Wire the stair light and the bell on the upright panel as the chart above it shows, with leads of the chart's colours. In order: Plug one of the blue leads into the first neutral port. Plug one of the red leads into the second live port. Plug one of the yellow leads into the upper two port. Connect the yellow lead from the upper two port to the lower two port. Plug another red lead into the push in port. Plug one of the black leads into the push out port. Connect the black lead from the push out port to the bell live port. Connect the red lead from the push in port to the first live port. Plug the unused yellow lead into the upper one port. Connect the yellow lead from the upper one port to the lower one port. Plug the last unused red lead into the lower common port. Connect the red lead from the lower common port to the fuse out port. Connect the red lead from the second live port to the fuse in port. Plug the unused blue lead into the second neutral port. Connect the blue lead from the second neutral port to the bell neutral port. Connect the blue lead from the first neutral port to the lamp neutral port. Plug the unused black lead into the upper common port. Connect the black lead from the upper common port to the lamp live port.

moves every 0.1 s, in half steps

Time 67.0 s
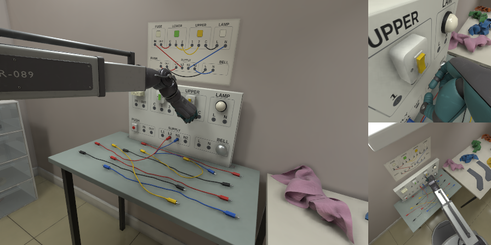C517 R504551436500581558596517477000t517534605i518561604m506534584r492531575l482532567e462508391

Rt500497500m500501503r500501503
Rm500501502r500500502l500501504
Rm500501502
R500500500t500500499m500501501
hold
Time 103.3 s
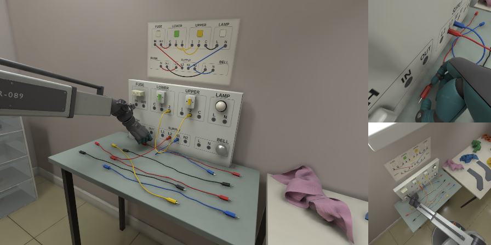C517 R448594466491585552593526474016t517524604i517572605m506537587r491531579l482532570e419540420

hold
hold
R505502505503500503500
R510502512506502507500
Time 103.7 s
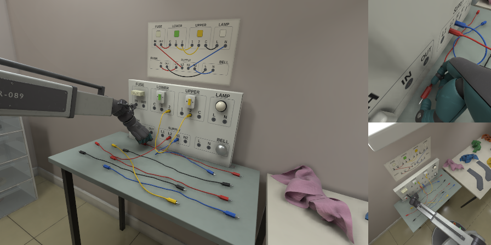C517 R448594466489584553593528474016t517524604i517572605m506537587r491531579l482532570e420540420

R510502514507502510500
R508504512508502512500
R509508510510502512500
R508512506510502512500
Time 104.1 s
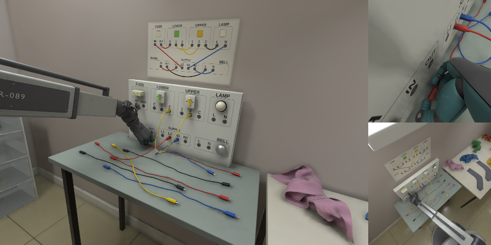C517 R450595469483579558589537475016t517524604i517572605m506537587r491531579l482532570e424541421

R505516505507502510500
R503520503506502507500
R502520501503500503500
R501516498
